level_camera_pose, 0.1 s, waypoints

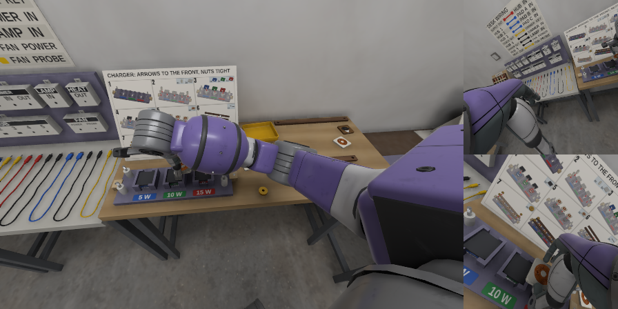R -147 422 316, 8 99 -12, -8 13 99, 28, tips 17 18 107, 16 77 108, 7 45 63, -10 42 56. L -389 125 -133, 0 100 0, 53 0 -85, 96, tips 15 12 123, 21 -106 124, 4 -106 125, -13 -107 122. Base. Head -32 49. Camera 503, 0 75 66, 100 0 0
R463605329508599488492513599028t500500500i500500500m500500500r500500500 L403531217500600500553500415096t500500500i500500500m500500500r500500500 B500500500 E500500

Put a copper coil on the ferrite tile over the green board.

R459607329507599487491513599013t500511497i502489497 E501499
